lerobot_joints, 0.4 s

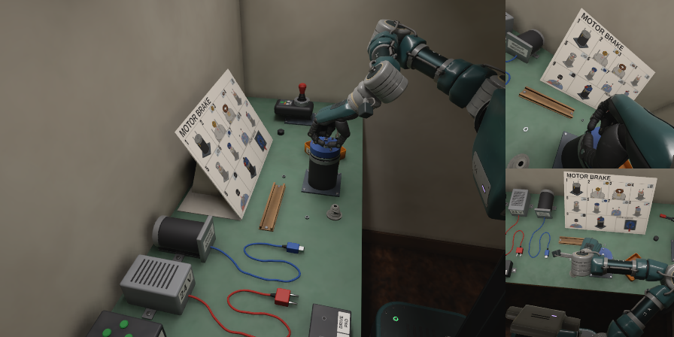R joints 105 44 -91 135 65 -96 98, 446 -75 177, 6 -1 -100, 98 -17 6, 0, tips 18 35 107, 19 55 108, 7 44 67, -10 42 60, -21 40 54. Torso joints 615. Base. Camera 407 713 682, 24 -77 -59, -96 -26 -4
{"j1.pos": 105.5, "j2.pos": 44.2, "j3.pos": -90.7, "j4.pos": 134.7, "j5.pos": 64.7, "j6.pos": -96.1, "j7.pos": 98.3, "grip.pos": 0, "thumb_x.pos": 18.3, "thumb_y.pos": 34.6, "thumb_z.pos": 106.6, "index_x.pos": 19.1, "index_y.pos": 55.2, "index_z.pos": 107.8, "middle_x.pos": 6.5, "middle_y.pos": 43.7, "middle_z.pos": 67.1, "ring_x.pos": -9.6, "ring_y.pos": 41.8, "ring_z.pos": 60.2, "little_x.pos": -21.1, "little_y.pos": 39.9, "little_z.pos": 54.3, "t1.pos": 615.1, "forward.pos": 0.0, "left.pos": 0.0, "turn_left.pos": 0.0}

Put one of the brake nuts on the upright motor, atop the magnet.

{"j1.pos": 105.5, "j2.pos": 43.7, "j3.pos": -90.8, "j4.pos": 134.4, "j5.pos": 64.8, "j6.pos": -96.3, "j7.pos": 98.5, "grip.pos": 0, "thumb_x.pos": 18.6, "thumb_y.pos": 37.4, "thumb_z.pos": 105.0, "index_x.pos": 19.4, "index_y.pos": 52.9, "index_z.pos": 106.6, "middle_x.pos": 6.5, "middle_y.pos": 43.8, "middle_z.pos": 67.2, "ring_x.pos": -9.6, "ring_y.pos": 41.8, "ring_z.pos": 60.2, "little_x.pos": -21.6, "little_y.pos": 40.1, "little_z.pos": 53.7, "t1.pos": 615.1, "forward.pos": -10.7, "left.pos": -76.2, "turn_left.pos": 0.0}
